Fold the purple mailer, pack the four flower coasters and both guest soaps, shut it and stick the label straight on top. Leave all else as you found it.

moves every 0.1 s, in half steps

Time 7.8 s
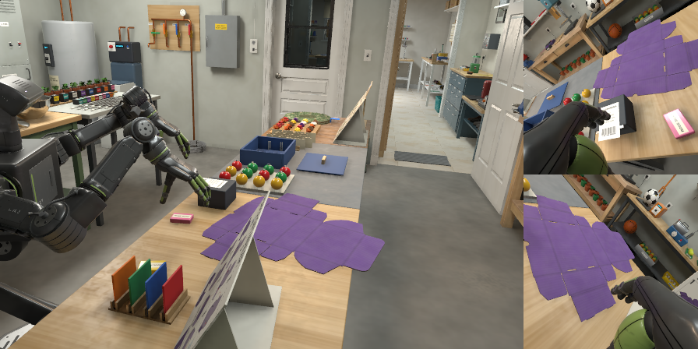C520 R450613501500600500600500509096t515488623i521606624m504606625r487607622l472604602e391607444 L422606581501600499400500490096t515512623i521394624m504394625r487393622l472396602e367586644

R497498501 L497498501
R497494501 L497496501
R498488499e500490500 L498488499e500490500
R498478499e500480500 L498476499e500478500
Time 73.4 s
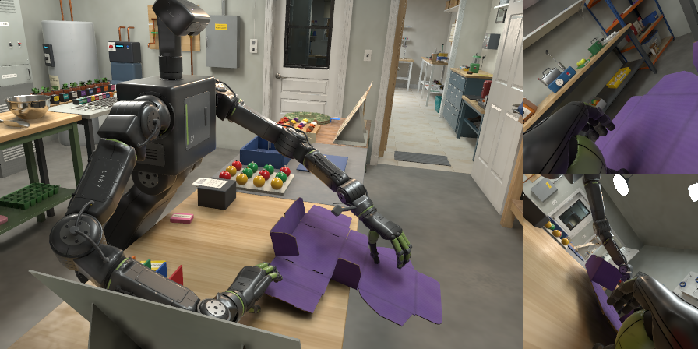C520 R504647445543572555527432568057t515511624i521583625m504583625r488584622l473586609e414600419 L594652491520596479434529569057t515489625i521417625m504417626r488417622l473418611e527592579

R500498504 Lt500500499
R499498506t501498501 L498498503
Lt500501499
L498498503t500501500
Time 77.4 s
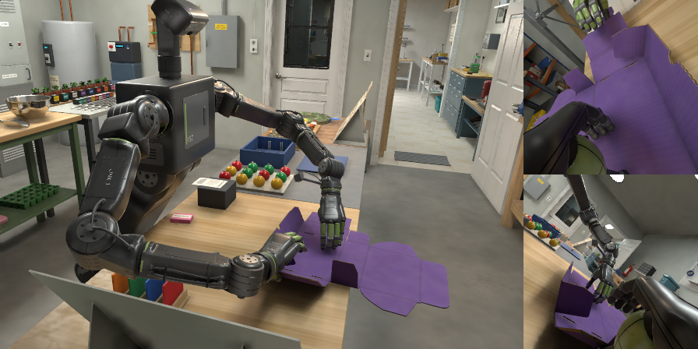C520 R519632459533577554537437568067t516504625i521586626m504586625r487587622l473587610e423599417 L553651518500600499506501600058t515491625i521418626m504417625r488417622l473418611e529583609

R562444537498502527500t499497499i500503500m500504500r500504500l500503499 Lt500495500i500496500
R557448549499502521500t499498499l500504499 Li500496500
R548452557499502513500t499498500i500504500m500504500r500504500l499506498 Lt500495500
R540458566500500507500t498499500
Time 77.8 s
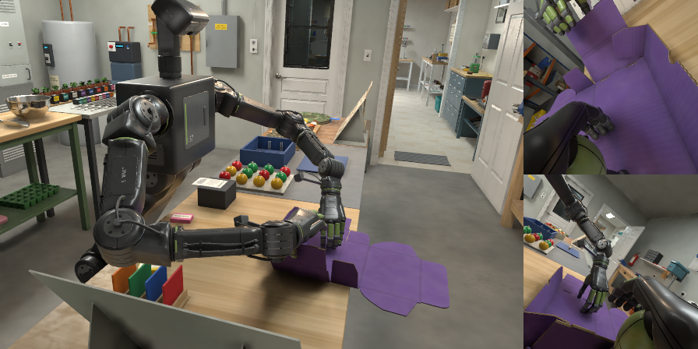C520 R530622470522582553546443568076t516499624i521590626m504590625r487591622l473590609e436596416 L553651518501600499506501600058t515490624i521418625m504417625r488417622l473417611e529583609

R534464572t498498500i500505500m500504500r500504500l499506498e544496508 Li500496500
R533476576500500500500i500503500 Lt500494500
R531484572t499500501 Li500496500
R520492547
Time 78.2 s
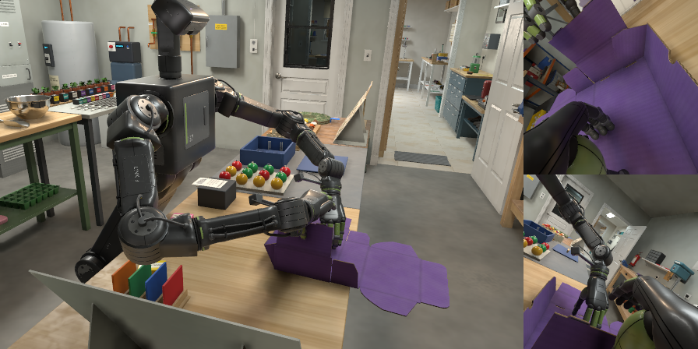C520 R537617485521582553546444569082t514496624i521593626m504593625r487594622l472595607e446597419 L553651518501600499506501600058t515490624i521416625m504416625r488417622l473417611e528583609

R509496517t500502501 Lm499499501
Rt500504501
hold
Rt500505500 Lt500494500i500498500
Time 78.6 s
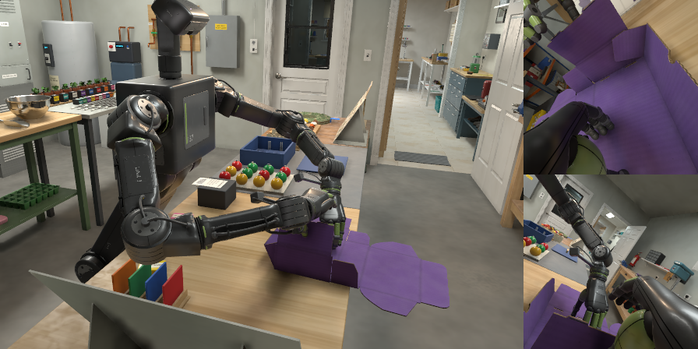C520 R537617486521582553546444568081t514498625i521593626m504593625r487594622l472595607e447597420 L553651518501600499507501600059t515490624i521416625m504416625r488417622l473417611e528583609

Li500499500
Rt500504500
R503500499 Lt500493500
hold
Rt501503500 Li500500501m499500502
R502500501
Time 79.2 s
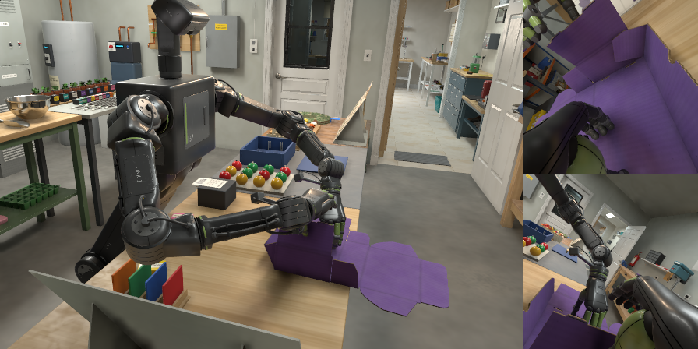C520 R537617486521582553546443568078t515500624i521593626m504593625r487594622l472595607e447597420 L553651518501600499507501600059t515490624i521416625m504416625r488417622l473417611e528583609

hold
R501496498t500500501i500502500m500502500r500502500l500501499 Lt500492500
R494464480t500499500
R488430462t500501500i500500499m500500501r500500499l501500500 Li501500500
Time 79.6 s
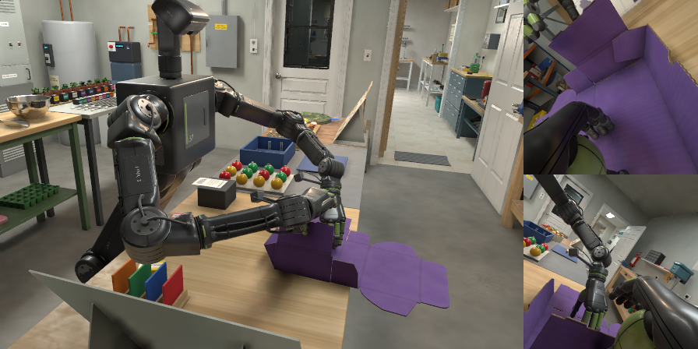C520 R537616485521582553546444568079t515500625i521594626m504594625r487595622l472594607e447596419 L553651518501600499507501600058t515490624i521416626m504417626r488417622l473417611e528583609

R491436469491500504500i500499500m500499500r500499500l500501499
R501470487478498510500t500501500i500496500m500495500r500496500l500498501 Lt500491500m499499501
R515510509463498515500t500499500i500495500r500495500 Li500500499
R526538527454498519500t500504500i500498500m500499500r500494500l499498501e567466510
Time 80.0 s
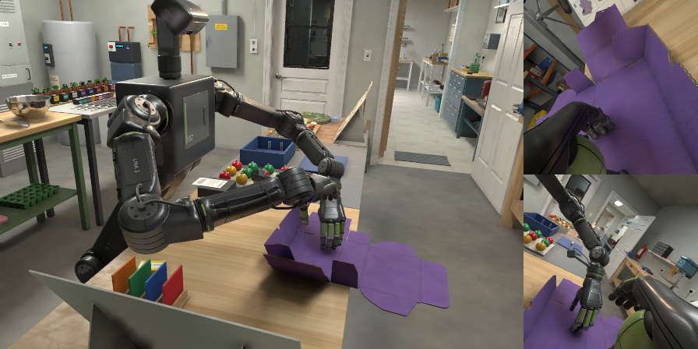C520 R536608480516590540549458577075t515501624i521591625m504591625r487592622l473591609e451587416 L553651518501600499506501600058t515490624i521416626m504417626r488417622l473417611e528583609

R529556534451500519500t501518500i500493501m500497500r500495500l499498501e576470520 Li500501499
R527566533452500518500t500505500i500495500m500495500r500495500l500495501e576480532 Lm499499501
R522572525461502514500t500504500i500496500r500495500e561494534
R516576519472504508500t499499500i500498500m500495500l500497500 Lt500490500
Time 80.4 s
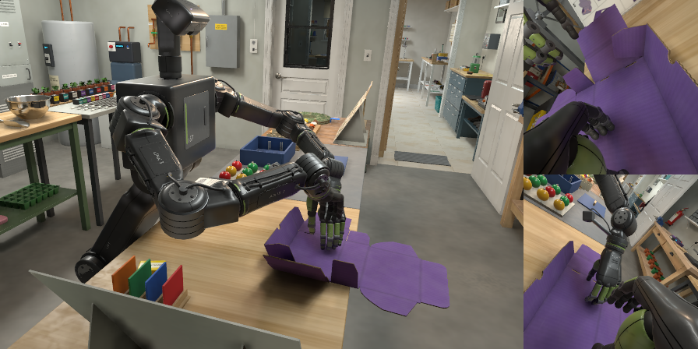C520 R541620485503599510552490585061t516511625i521585626m504587625r487586621l473587610e466583421 L553651518501600499507501600058t515490625i521417625m504417625r488417622l473417611e529583609

R508586510485506505500t500508500i500498500m500499500 Li500500501m499500501
R502594504495506501500t501519498i500492500m500497500
R499596502498506499500t500503500i500498500 Lt500490499
R501590503500506500500t500494500 Ll500497499
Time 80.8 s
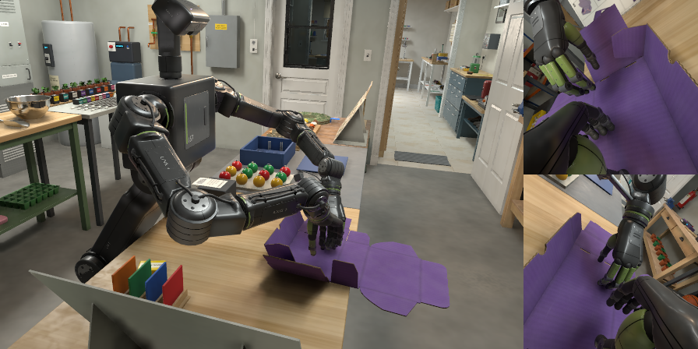C520 R543642486500600500556500583045t516522624i521580626m504583625r487584621l473586609e467590426 L553651518501600499507501600058t515490625i521418626m504416625r488417622l473416611e529583609

R501578503i500503500
R500566500t500493500
R501540498 Li500499500m499501501l499497499
Rm500501500
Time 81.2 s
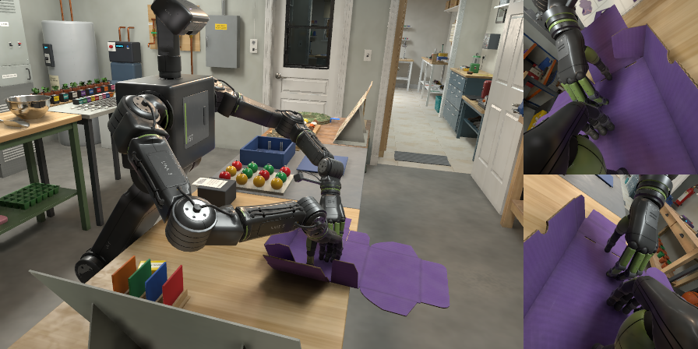C520 R543652487501600501558499582057t516510624i521581626m504582625r487584621l473586609e467595429 L553651518501600499507501600056t515488624i521417626m504416625r488417622l473417611e528583609

R494532494t498501500i500502500
Lt501493500
Ri500503500m500502501 L500522504t501498501i501496500m500498501r500496500l500498499
L501492517498500503500t501507501i501487499m500489500r500488500l499487496
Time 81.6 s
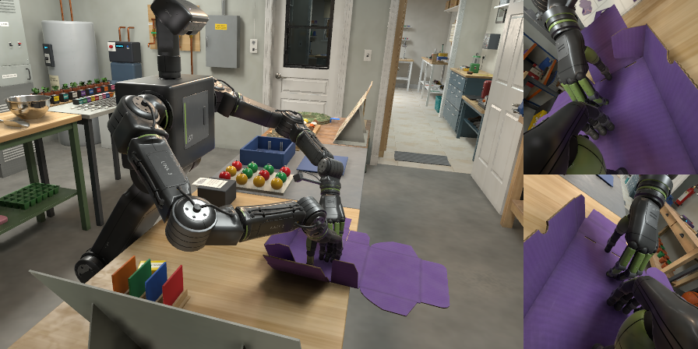C520 R543652487501600500558499582057t516510624i521581625m504582625r487584621l473586609e467595429 L553651518501600499506501600056t514487624i521416626m503416625r488416622l473418611e528583609

Rt497502501 L505456534490502505500t501502501i501493500m500495501r500496500l499494498
Ri500503500 L507422546470506510500t501515500i500489499m500487499r500489500l499489496
Ri500504500m500503501 L503414558454510514500t500508499i499499500m501498499r500498500
Rt496502501 L499418560447510517500t500516499i499491500m501490499r500490500l500490496
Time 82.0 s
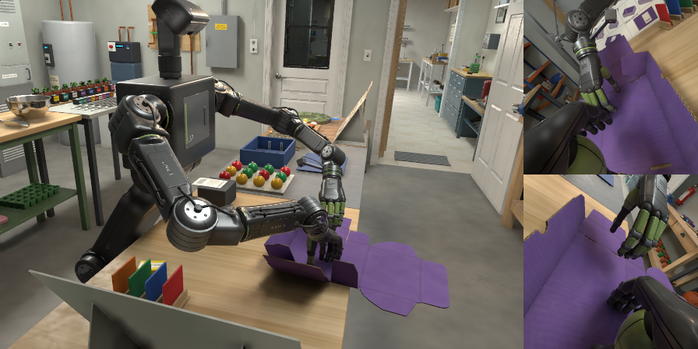C520 R544652487500600500558500582057t517510624i521582625m504582625r487584621l473586609e467595429 L553638527494598480510521597078t515498625i521404625m503404625r488405622l472407607e523583623

Rm499503501 L497422559447510517500t500508500i500497501m501497500r500496500l500496499
Rt495502500m499504501 L484436553454510514500t500509499i500494500m500492500r500492500l500494497e456514553
L467452548465508512500t500504499i500497499m500496500l500496498e459502552
Rt495503500i499503501 L441470539479506508500i500497499
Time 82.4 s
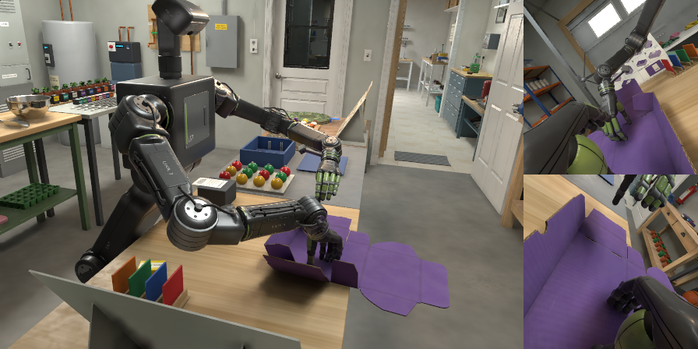C520 R544652487500600500558500582058t516510625i521583625m504582625r487584621l473586609e467595429 L548624539482584450513553584095t515508624i521398625m504397625r488397622l473401605e513586636

L423486535
Rt495503500m500505502 L412494533i500499500
Rt495503500 L414498530499500502500
Ri500503500 L445500518
